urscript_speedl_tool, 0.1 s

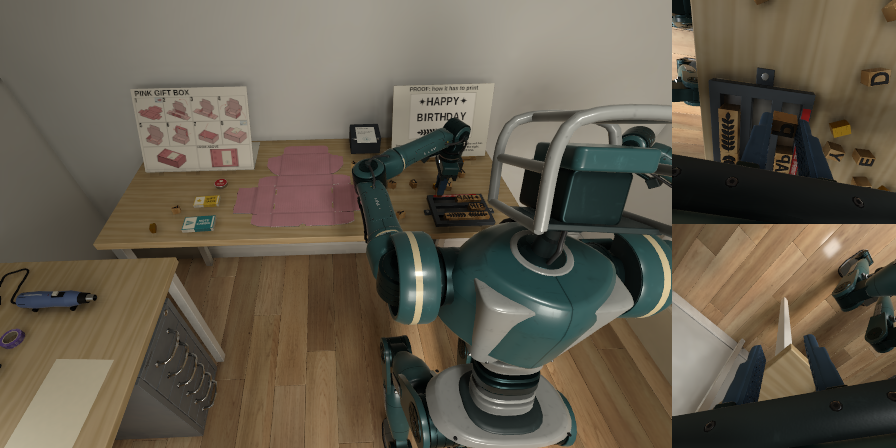R 704 653 686, 0 100 1, -48 0 -88, 42. L 336 717 842, -1 100 -1, 5 1 100, 25. Base. Camera 801, -1 72 69, 100 1 0

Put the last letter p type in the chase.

speedl(in_tool([0.000, 0.000, 0.000, 0.00, 0.00, 0.00]), a=5) # right
rq_move(157) # right
speedl(in_tool([-0.159, 0.031, 0.064, 0.00, -0.04, -0.26]), a=5) # left
rq_move(211) # left
set_base([0.000, 0.000, 0.00])
